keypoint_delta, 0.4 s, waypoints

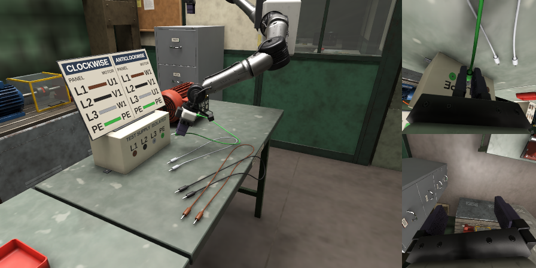R -68 -54 1935, 0 100 0, -12 0 -99, 94. L -85 419 956, -39 92 -4, 10 0 -100, 13. Camera 1374, 0 41 91, 100 0 0

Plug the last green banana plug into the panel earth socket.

R500500500500500500500500500 L494498479495499543510499517
